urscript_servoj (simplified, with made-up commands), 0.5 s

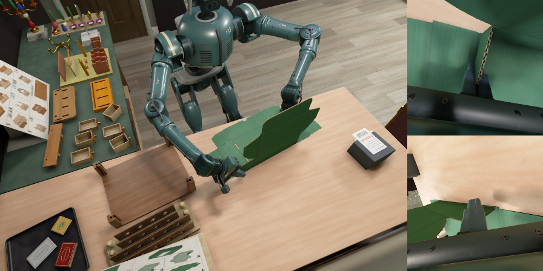R joints 79 36 -81 50 124 -66 8, 642 -198 58, 20 68 -70, 1 -72 -69, 0. L joints 97 27 -110 87 83 -66 63, 557 123 23, 26 1 -97, 1 -100 0, 2. Torso joints 321. Base. Camera 973 -509 968, -52 24 -82, 49 87 -5
right: servoj([1.3720, 0.6239, -1.4147, 0.8803, 2.1563, -1.1493, 0.1351])
right: rq_move(255)
left: servoj([1.6915, 0.4753, -1.9196, 1.5141, 1.4558, -1.1591, 1.0966])
left: rq_move(250)
set_torso([0.321])
set_base([0.000, 0.000, 0.0000])

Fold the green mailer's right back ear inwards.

right: servoj([1.3733, 0.9008, -1.5359, 1.5049, 1.9814, -0.7602, 0.4847])
left: servoj([1.6593, 0.4525, -1.9307, 1.4668, 1.4821, -1.1655, 1.0572])
left: rq_move(255)
set_torso([0.319])
set_base([0.000, 0.000, -0.0001])
